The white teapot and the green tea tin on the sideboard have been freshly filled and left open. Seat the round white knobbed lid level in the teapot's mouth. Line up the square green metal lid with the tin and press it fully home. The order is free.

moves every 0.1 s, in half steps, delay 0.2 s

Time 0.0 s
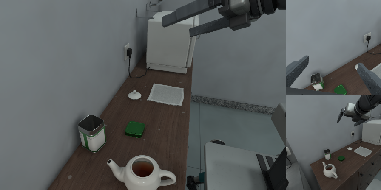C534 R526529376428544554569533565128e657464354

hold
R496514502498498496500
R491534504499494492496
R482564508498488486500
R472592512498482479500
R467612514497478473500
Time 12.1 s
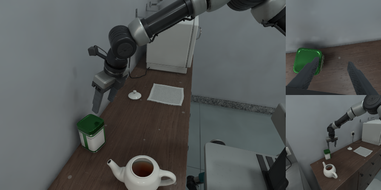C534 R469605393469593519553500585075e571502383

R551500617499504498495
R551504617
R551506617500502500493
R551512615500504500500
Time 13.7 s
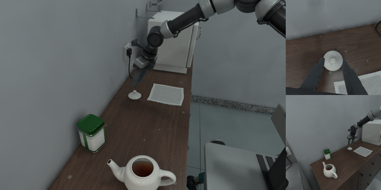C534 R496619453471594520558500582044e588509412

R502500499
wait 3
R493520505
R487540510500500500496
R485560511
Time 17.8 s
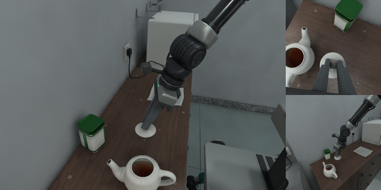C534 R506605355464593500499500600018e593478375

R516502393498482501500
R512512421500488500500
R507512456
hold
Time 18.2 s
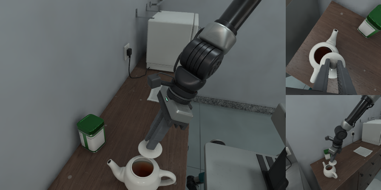C534 R509604334464593495485500599018e591478368

hold
hold
hold
R486508497
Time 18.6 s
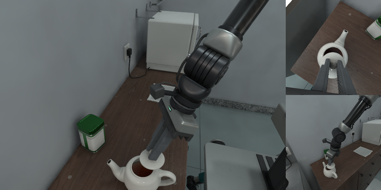C534 R510605330464593494483500599018e590478367

R472516496
R465522493502500499500
R467524494
R478522494
R487524499
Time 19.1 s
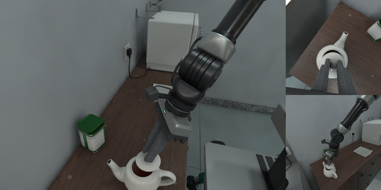C534 R505608329465593494483500599018e585482366

R494522500
R497520499
hold
hold
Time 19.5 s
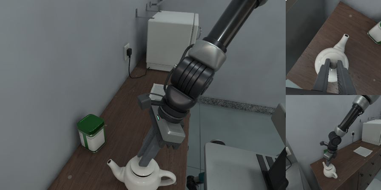C534 R503612329465593495483499599018e582484365

hold
R500502500500500500513
hold
hold
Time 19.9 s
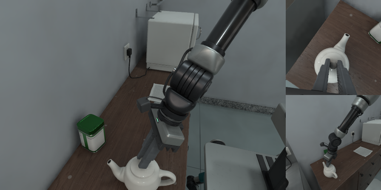C534 R503613329465593495483499599026e581484365

hold
R501496502500500500503
R505478502500504500500
R510452504500508500507
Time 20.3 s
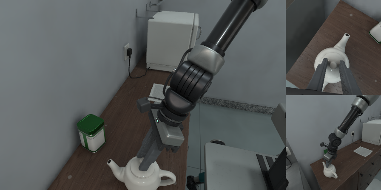C534 R503613329465593495483499599034e581484365

R524424505500514500500
R541404509500520500507
R561400511500522500500
R575408514500522500503
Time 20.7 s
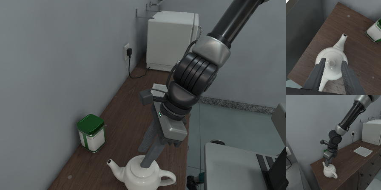C534 R506604330464593497489499599048e590478365

R571428514502518499500
R558448510502514499500
R536470504
R518486501499504498500
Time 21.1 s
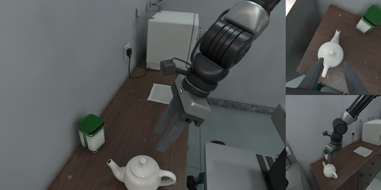C534 R518588332463593502502499600051e607469361

R505496502499502498500
hold
hold
hold
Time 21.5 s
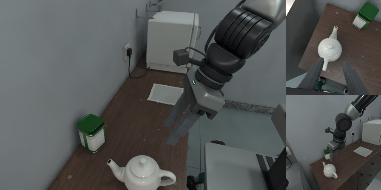C534 R520587332464593502504499600051e610468360

hold
hold
hold
hold
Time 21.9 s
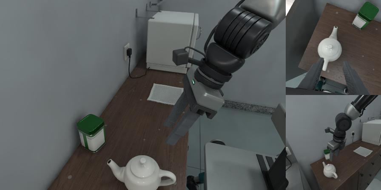C534 R520587332464593502504499600051e610468361

hold
hold
hold
hold
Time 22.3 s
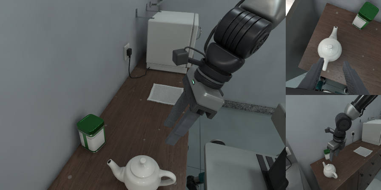C534 R520587332464593502504499600051e610468361

done
